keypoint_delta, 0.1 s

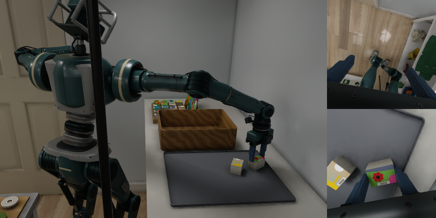R 397 578 979, 1 100 -1, 84 0 54, 55. L -475 439 1568, 0 100 -1, 100 0 9, 110. Base. Camera 630, 0 35 94, 100 -1 0

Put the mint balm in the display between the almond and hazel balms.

R498464503504501504498501497 L500500500 B500500500
